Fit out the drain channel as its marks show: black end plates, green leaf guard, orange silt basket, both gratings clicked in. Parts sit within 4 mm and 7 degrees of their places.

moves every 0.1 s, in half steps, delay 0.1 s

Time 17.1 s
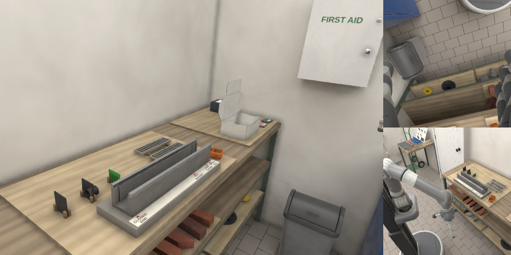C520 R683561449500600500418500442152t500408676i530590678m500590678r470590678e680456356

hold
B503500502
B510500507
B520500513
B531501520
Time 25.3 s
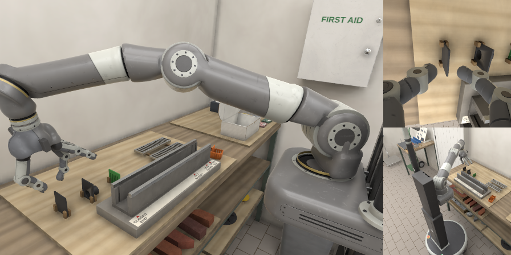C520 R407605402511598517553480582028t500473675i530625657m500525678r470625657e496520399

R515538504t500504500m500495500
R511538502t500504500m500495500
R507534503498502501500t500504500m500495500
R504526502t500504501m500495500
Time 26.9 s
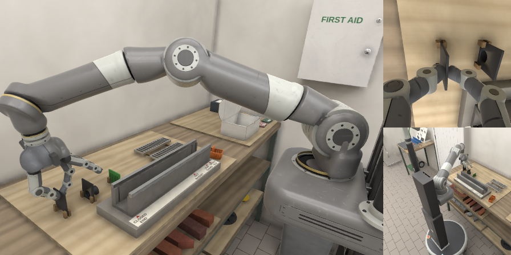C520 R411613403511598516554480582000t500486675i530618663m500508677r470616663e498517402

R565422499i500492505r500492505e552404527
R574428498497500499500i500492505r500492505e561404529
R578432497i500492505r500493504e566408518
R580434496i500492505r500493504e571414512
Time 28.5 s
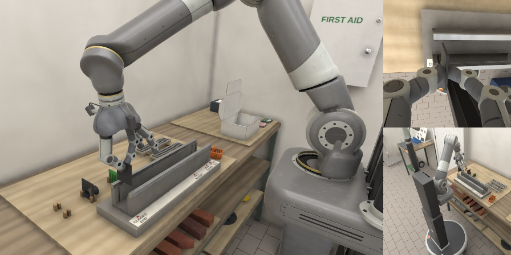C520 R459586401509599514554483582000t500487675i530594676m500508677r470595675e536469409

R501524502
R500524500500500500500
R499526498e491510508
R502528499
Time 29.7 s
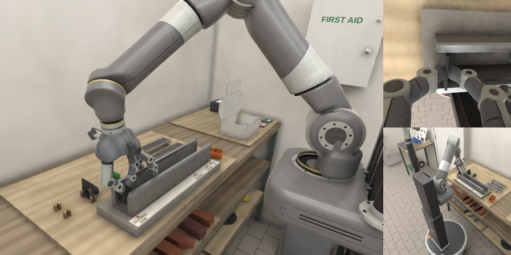C520 R458604401509599512555485582000t500487675i530594676m500508677r470595676e529476412

hold
R501502502t500510496m500485493
R501504502t500503499m500495498
Rt500499500m500501500
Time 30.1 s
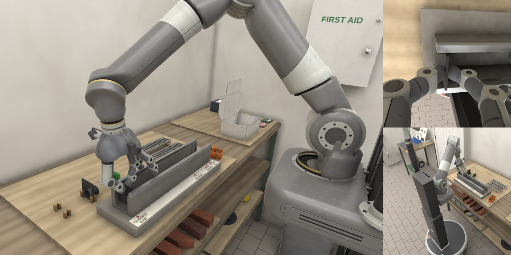C520 R459604401509599512555485582000t500487675i530594676m500508677r470595676e529476412

R500496500t500498500m500502500
R498478501t500497500m500503500
R493458505t500496500m500503500
R469452519498500501500t500487500i500513493m500514500r500513493
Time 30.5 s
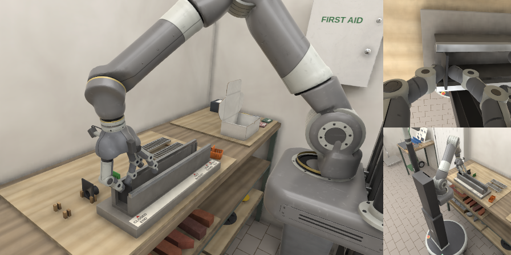C520 R458602402509599512555485582003t500484676i530594676m500511678r470595676e530475412

R439458535497498502500t500490500i500517491r500517491
R416476548497498502500t500492500i500522488r500521487e466536525
R408494553497500502500i500515491r500517488e452550528
R409504555497500502500i500512491r500512491e447558525
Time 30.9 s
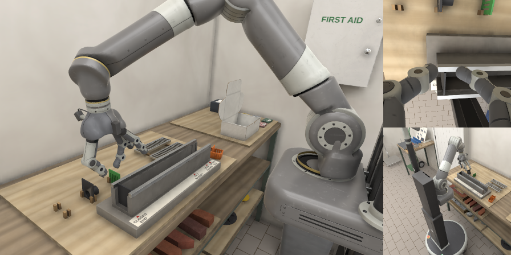C520 R444594410507599510554488583027t500474676i530615665m500524678r470614665e527478414

R412512553498498504500i500507494r500508494e448564519
R424536545498498504500i500508493e449568518
R441560534i500505496
R466564518i500503497
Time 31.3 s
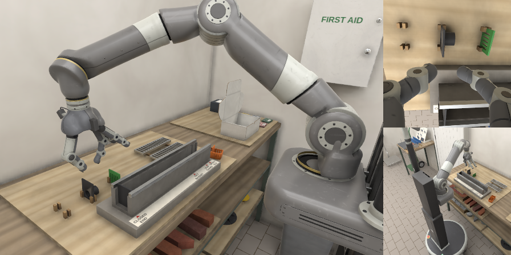C520 R428597420506599508554490584028t500473676i530622660m500525678r470625657e515492419

R489552505
R500526500i500501499
hold
hold
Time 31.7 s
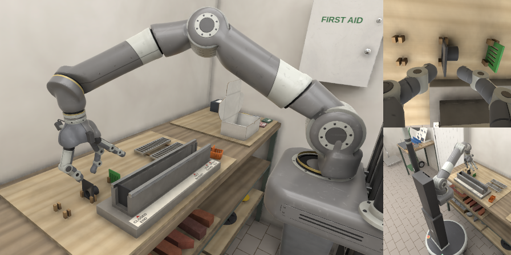C520 R423608422506600508554490584028t500473676i530625657m500525678r470624657e510500420

R500510500t500504500m500496500
R501518502t500505500m500495500
R501524502
R501526502t500505500m500495500
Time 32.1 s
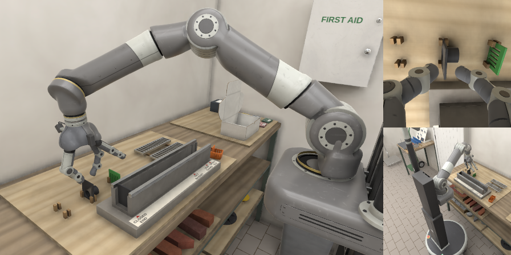C520 R423611422505600508554490584022t500476676i530625657m500521678r470624657e510501420

R500526500t500505500m500495500
R498524501t500505500m500495500
R500518500t500505500m500495500
R500510500t500505500m500495500
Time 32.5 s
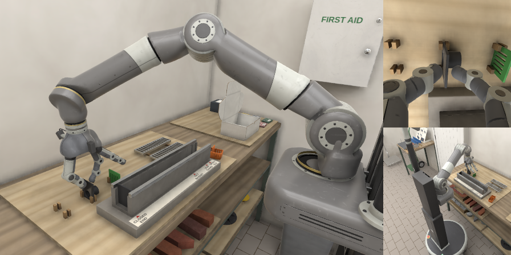C520 R423616423505600508554490584011t500481676i530625657m500516678r470624657e508503420

R500504500t500505500m500495500
Rt500505500m500495500
Rt500505500m500495500
Rt500501500m500499500
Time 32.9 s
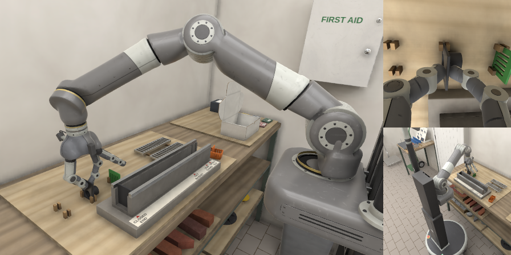C520 R423617423505600508554490584002t500486676i530625657m500511678r470624657e508504420

Rt500505498i500497503m500491496r500498501
Rt500510495i500493506m500483491r500495505
R501496502t500513493i500493506m500478489r500493506
R501478502i500492506m500480490r500492506
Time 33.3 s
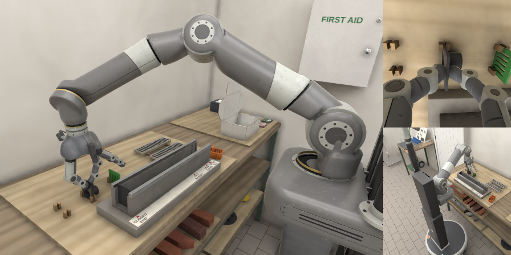C520 R423617423505600508554490584000t500488676i530621661m500510678r470621660e508504420

R505456504t500513494i500492506m500479490r500492506
R528442520i500492506r500492506e535456515
R555436538i500492505r500492505
R571442551i500492505r500492505
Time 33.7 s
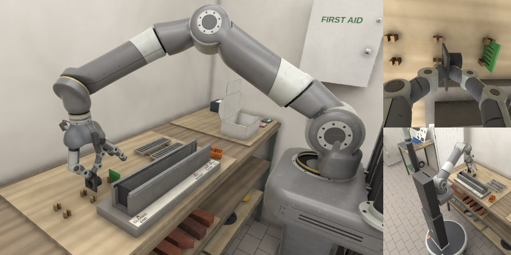C520 R425609424505600508554490584000t500488675i530613667m500509677r470613666e512498422

R576448554i500492505r500492505
R576452554i500492505r500492505
R577452556499502498500
R580454557e570450517
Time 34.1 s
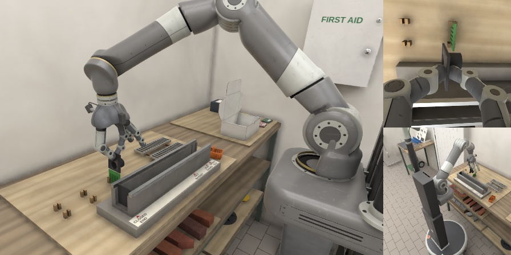C520 R442597436504600508554491584000t500488675i530603673m500509677r470603673e527483426

R580456557
R581460558
R581466558
R583478562
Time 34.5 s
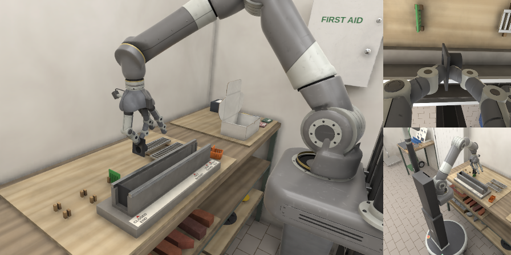C520 R460587449504600508555491583000t500488675i530600675m500509677r470599675e543472428

R586488562
R586494562e554478504
R586498562e552482505
R587500564
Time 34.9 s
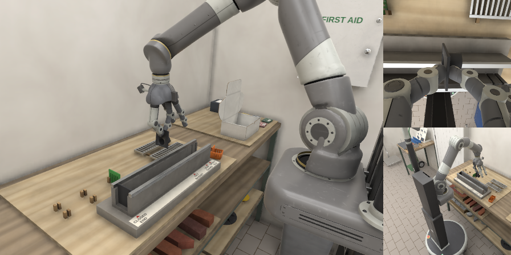C520 R479584462505600508555491583000t500488675i530600675m500509677r470599675e556465428

R586500562
R586498562
R586500562
R586500562
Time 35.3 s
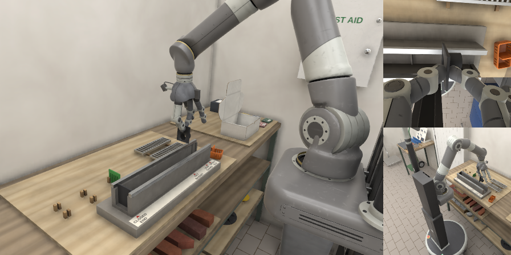C520 R498584476505600508555491583000t500488675i530600675m500509677r470599675e566462428

R581502558
R558510543
R532520522
R511516509
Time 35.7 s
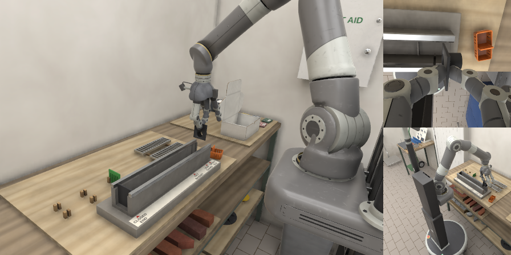C520 R515586489505600507555491583000t500488675i530600675m500509677r470599675e572461428

hold
hold
hold
R500504500505500497500
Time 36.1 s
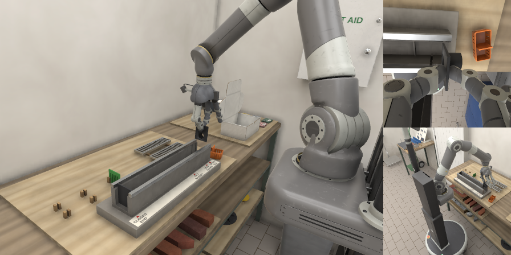C520 R516587489505600508555491583000t500488675i530600675m500509677r470599675e572461429

R499510498507500493500
R498514497505498494500e493504507
R499518498505498497500
R501520502
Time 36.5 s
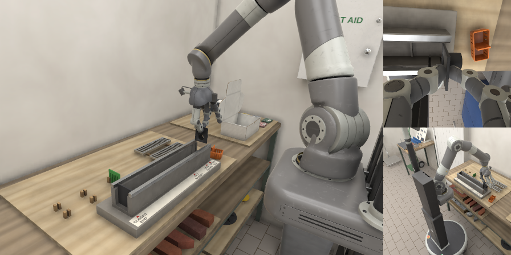C520 R516589489509599511554486583000t500488675i530600675m500509677r470599675e570462430

R500522500
R500528500
R500534500
R500542500
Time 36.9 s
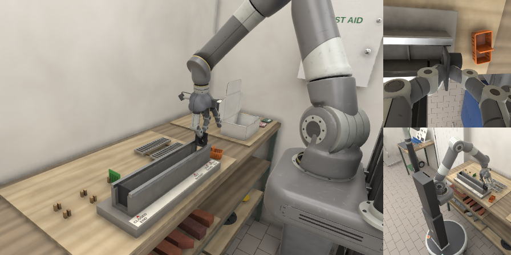C520 R516594489509599512554485583000t500488675i530600675m500509677r470599675e569463432

R500546500
R500538500
R500526500
R500514500
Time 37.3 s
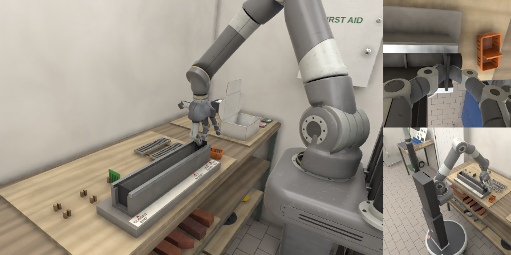C520 R516604489509599512554485583000t500488675i530600675m500509677r470599675e566466437

R500504500
hold
hold
R500502500t500510496m500484493
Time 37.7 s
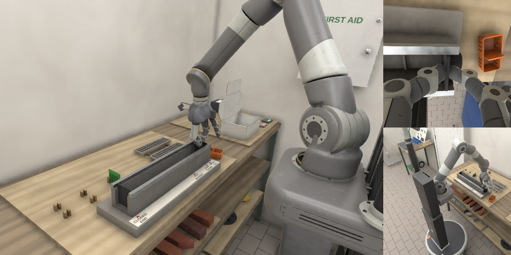C520 R516605489509599513553485583000t500488675i530600675m500509677r470599675e565467438

R500504500t500503499m500494498
Rt500499500m500501500
R500496500t500498500m500502500
R500480500t500497500m500503500
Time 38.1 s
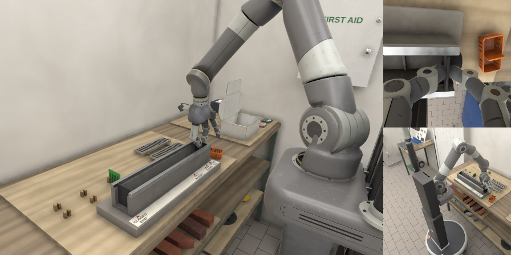C520 R516606489509599513553485583001t500486676i530600675m500511678r470599675e565467438

R496460498t500496499m500504499
R477446487t500487500i500512493m500513500r500512492
R454446471t500489500i500518488r500519488
R430468458i500517488r500519487e482500488
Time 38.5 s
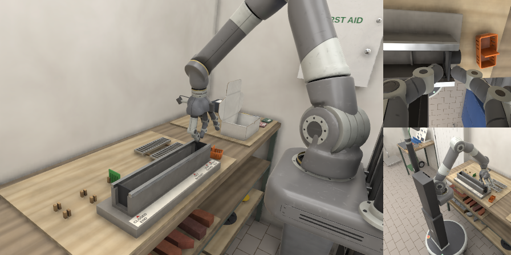C520 R514598488509599513554485583010t500482675i530602674m500516677r470601674e566464434

R417490453502500499500t500496500i500513490r500513490e467510501
R413500451i500509492
R412500449i500506495r500508493
R412500449502500499500
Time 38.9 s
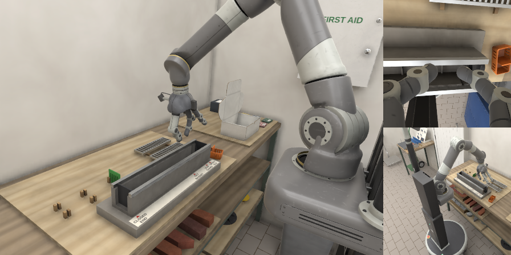C520 R494594477509599513554484583028t500474675i530622660m500525678r470618663e560466432

R413502451i500505496r500505496
R410502450i500502498r500503498
R413500451501500502500i500501499e450526501
R414500450503500501500e450528498
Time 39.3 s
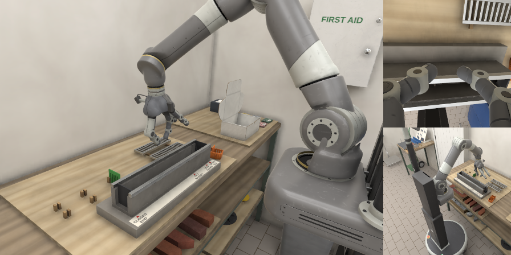C520 R475594466510598514554482583028t500473675i530624657m500525678r470624657e548471431

R413500451
R412500449
R413502451
R416512451503500501500
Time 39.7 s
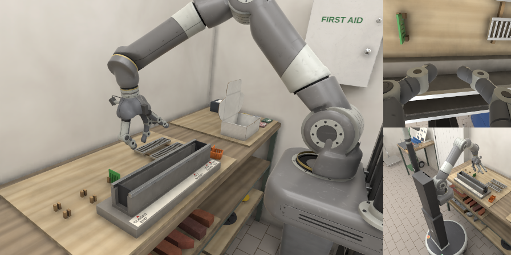C520 R455594454511598515554481582028t500473675i530625657m500525678r470624658e535478430

R420526453
R435550462
R457570476e453554503
R482566491
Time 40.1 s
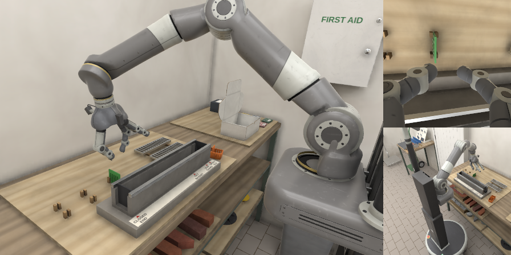C520 R440600446511598516554480582028t500473675i530625657m500525678r470624658e521489426

R494548499
R500522500
R502506499
hold
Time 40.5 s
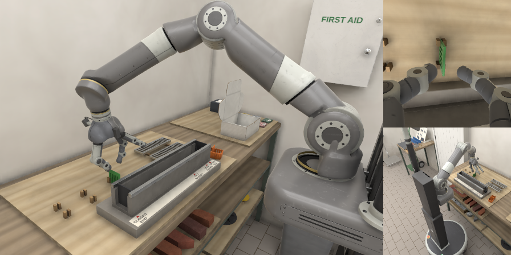C520 R438611444511598517554480582028t500473675i530625657m500525678r470624658e516495427

hold
hold
hold
R499508503t500504500m500495500
R499518503
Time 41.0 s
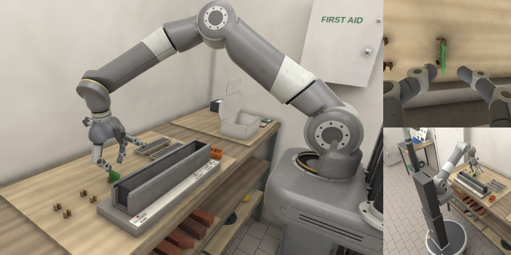C520 R438611444511598517554480582028t500473675i530625657m500525678r470624658e517495427

R499524503m500495500
R500526500t500504500m500495500
R500526500t500504500m500495500
R500522500t500504500m500495500
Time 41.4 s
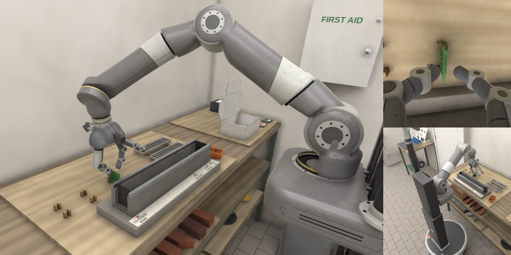C520 R438616445511598516554480582019t500477675i530625657m500519678r470624658e515497428

R500516500t500504501m500495500
R502512499t500504501m500495500
Rt500504500m500495500
Rt500505500m500495500
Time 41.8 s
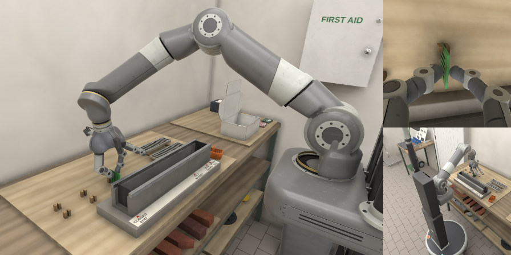C520 R438620445511598517554480582007t500482676i530625657m500513678r470624658e514499428

Rt500506500m500495500
Rm500496500
Rt500503499m500495498
Rt500507496i500496503m500486493r500498502
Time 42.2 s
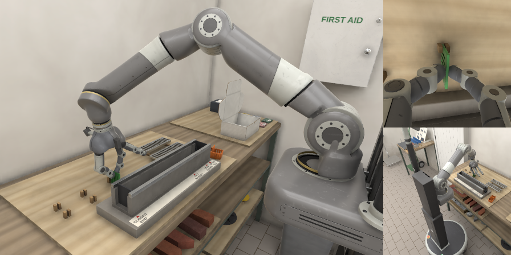C520 R438620445511598517554480582001t500486677i530625657m500510679r470624658e514499428

R500496500t500512494i500493506m500479489r500494505
R501480502t500513493i500493506m500478488r500490508
R505460504t500514494i500492506m500478489r500491507
R526444514i500492506r500492506
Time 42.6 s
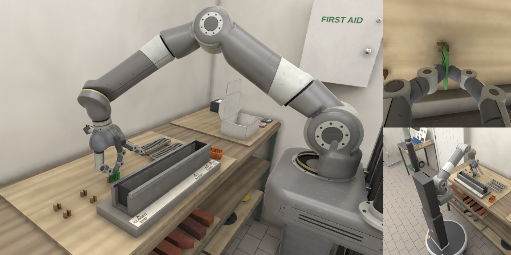C520 R438617445510598517554480582000t500487675i530618663m500508678r470617664e515498428

R550438527i500492506r500492505e550446512
R568442536i500492505r500492505e561440519
R577450542i500492505r500492505
R579454541i500493504r500492505
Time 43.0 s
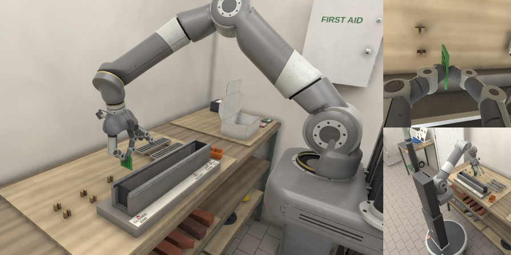C520 R450604451510598517554481582000t500487675i530608670m500508678r470607670e525487430

R579454541497500499500i500493504
R582452541
R583454543i500495503
R583460543
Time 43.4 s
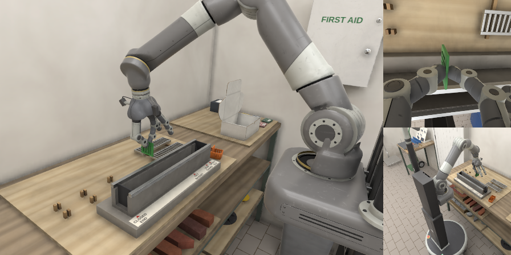C520 R465595459509598516554482582000t500487675i530601674m500508678r470601674e540474430

R583466543
R585476546499502498500e563472496
R588484547497502499500
R589492548
